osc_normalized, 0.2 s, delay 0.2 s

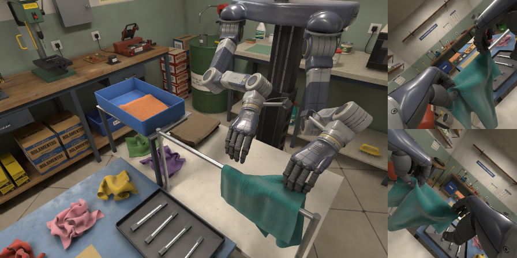R 585 234 353, 35 11 -93, 88 30 36, 54, tips 15 12 125, 21 81 126, 4 81 126, -12 81 122, -28 83 109. L 589 391 345, 36 -7 -93, -91 19 -37, 0, tips 16 -41 123, 20 -58 125, 4 -53 126, -12 -50 120, -28 -51 109. Base. Camera 1056 517 845, -55 -59 -58, -71 71 -5

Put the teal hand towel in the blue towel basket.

[0.033, -0.002, 0.054, -0.005, 0.053, 0.000, -0.12, 0.000, 0.000, 0.000, 0.002, -0.011, 0.001, 0.000, 0.000, 0.000, 0.000, 0.000, 0.000, 0.000, 0.000, 0.000, 0.000, 0.000, 0.000, 0.000, 0.000, 0.000, 1.00, 0.000, 0.000, 0.000, 0.000, 0.000, 0.000, 0.000, 0.000, 0.000, 0.000, 0.000, 0.000, 0.000, 0.000, 0.000, 0.000, 0.000, 0.000]
